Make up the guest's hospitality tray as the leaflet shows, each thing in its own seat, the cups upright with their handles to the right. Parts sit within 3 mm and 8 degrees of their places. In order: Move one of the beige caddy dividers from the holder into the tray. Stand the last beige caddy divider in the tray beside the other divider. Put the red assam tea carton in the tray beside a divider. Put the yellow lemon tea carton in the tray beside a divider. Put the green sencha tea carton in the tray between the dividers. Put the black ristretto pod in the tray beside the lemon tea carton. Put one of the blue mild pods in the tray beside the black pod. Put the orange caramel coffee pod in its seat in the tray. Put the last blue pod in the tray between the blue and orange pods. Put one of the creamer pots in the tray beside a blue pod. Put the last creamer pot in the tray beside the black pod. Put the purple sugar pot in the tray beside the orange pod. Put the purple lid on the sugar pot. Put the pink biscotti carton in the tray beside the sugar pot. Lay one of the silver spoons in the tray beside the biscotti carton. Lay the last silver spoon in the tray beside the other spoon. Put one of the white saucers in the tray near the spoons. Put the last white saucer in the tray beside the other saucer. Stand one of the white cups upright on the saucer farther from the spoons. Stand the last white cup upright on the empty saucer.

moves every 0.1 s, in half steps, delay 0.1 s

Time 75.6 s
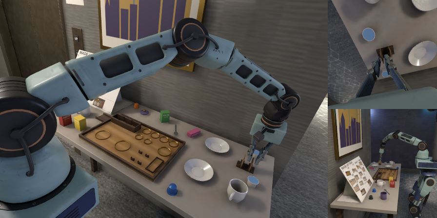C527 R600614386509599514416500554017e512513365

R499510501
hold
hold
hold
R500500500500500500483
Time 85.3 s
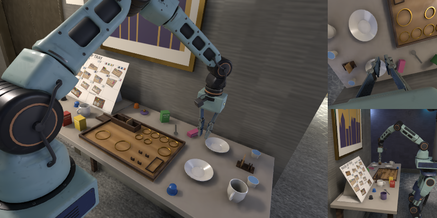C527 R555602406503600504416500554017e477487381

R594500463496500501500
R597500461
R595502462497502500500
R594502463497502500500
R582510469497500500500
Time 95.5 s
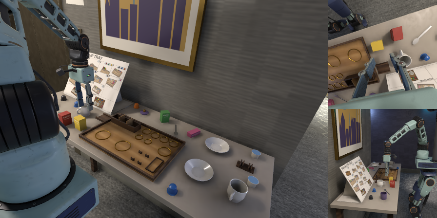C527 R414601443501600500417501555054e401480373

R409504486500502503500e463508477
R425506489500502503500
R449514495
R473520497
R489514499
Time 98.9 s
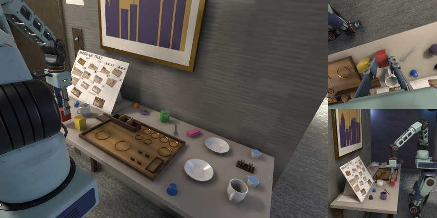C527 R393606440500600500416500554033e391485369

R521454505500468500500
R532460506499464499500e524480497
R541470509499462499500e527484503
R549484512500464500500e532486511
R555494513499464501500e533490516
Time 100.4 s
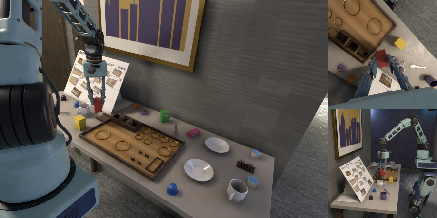C527 R432595448499600500410499456033e418475376

R553498511500464500500
R556500511500464500500e530506516
R556500511500464500500e529506514
R553500511500464500500e532506514
R546504509500468500500
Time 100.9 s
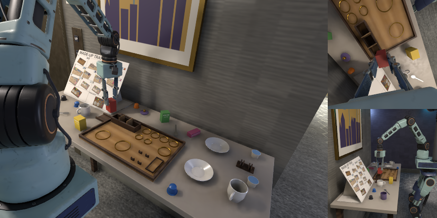C527 R447595451499600500431500428033e427476380

R536510507500472500500
R521514505501478499500
R510514502501486499500
R503510500
hold
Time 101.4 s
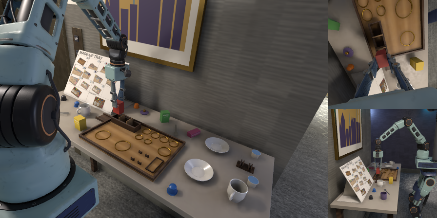C527 R454598452500600500447500415033e433478383

hold
hold
R496506501499500501500
R493512501500500503500
R496516501
R500516500
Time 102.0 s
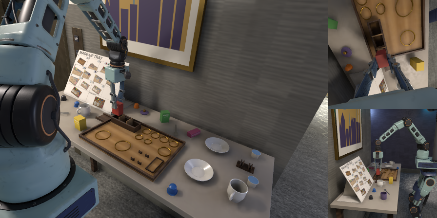C527 R453600452499600500447499415033e433479384

R501516499
R503514497
R503514497
R501518499
hold
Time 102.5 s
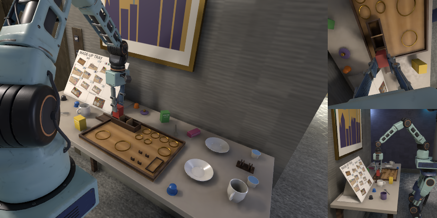C527 R453605452499600500447499415033e434480385

R501504499
hold
R500500500
R499502501
R500514500
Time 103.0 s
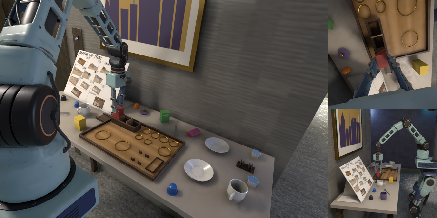C527 R453606452499600500447499415033e434481386

R501526499503500500500
R501530499
R500524500
hold
R500504500500500500510
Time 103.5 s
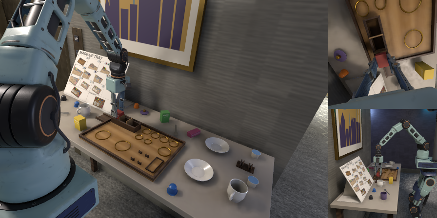C527 R453612452499600501447500415033e434483388

R500500500500500500509
hold
hold
hold
hold
R500482500
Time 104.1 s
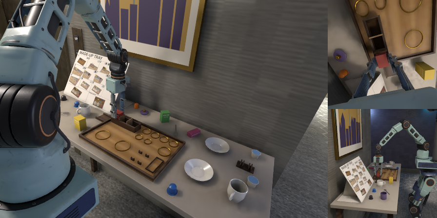C527 R453612452499600501447500415042e434483388

R500462500
R499448499
R492446497e486476475
R463464483499504499500
R428484468499504499512
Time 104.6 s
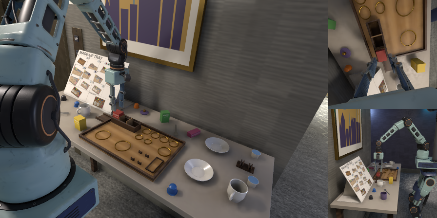C527 R452601451499600502447501416042e433478383

R409494459499504499500
R403498456497506500500
R403500456
R406502456499504499500
R416504461499504499500
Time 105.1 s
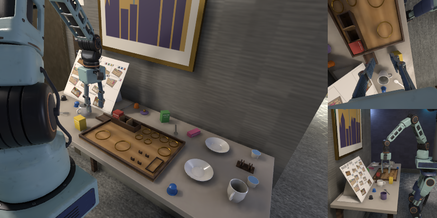C527 R426600440500600500443500418054e422472374

R428508468499504501500
R457520480499504501500e475506496
R479526492
R493518498
hold
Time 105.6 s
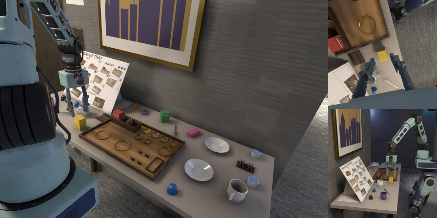C527 R413604434500600500440500420054e413473371

hold
hold
R500516500
R499530499
R499536499
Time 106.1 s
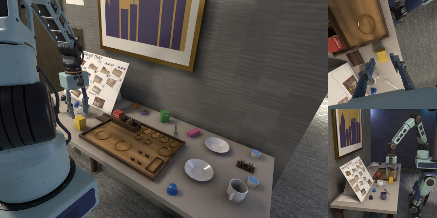C527 R413606434500600500440500420054e413473371

R501534499
R503528500
R500518500
R500510500
hold
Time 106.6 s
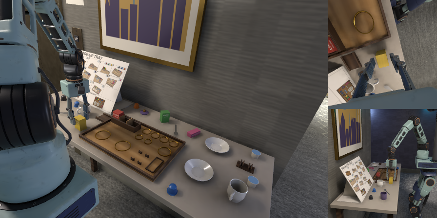C527 R413614434500600500440500420054e413477376

R500500500
R500498500500500500476
hold
R500500500
hold
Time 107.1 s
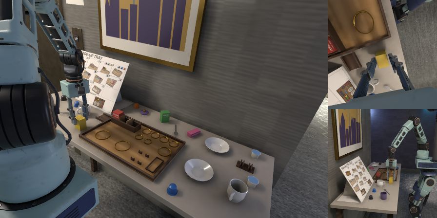C527 R413614434500600500440500420039e413477376

hold
hold
R500500500500500500496
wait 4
R500482500
R503462500
R517446501500498500500
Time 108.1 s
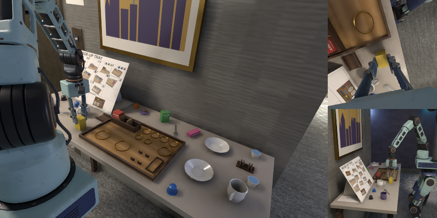C527 R413612434500600500440500420033e413476375

R537440502
R565444506499498501500e532474479
R589454508
R601466510500496500500
R609476509
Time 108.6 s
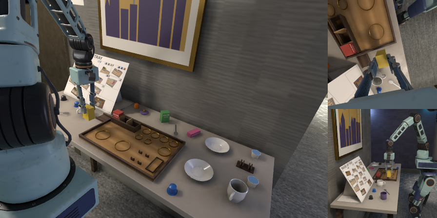C527 R426598435499600500442499419033e421469369

R606484509500496500500
R607488508
R607494508499498499500
R606500509499496499500
R594510509e536516524
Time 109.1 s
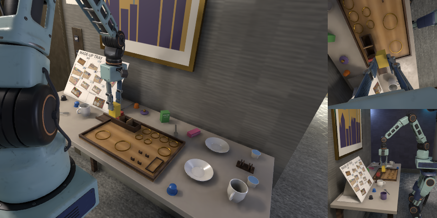C527 R456593437499600500444499417033e434469372

R580516508501498499500e530518524
R554520505e520516519
R531522501
R513514502
hold
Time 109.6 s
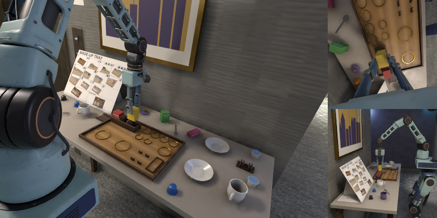C527 R475598438499600499446499416033e442473377

R500500500
hold
hold
R501506499
R504512499501500501500
R504518499
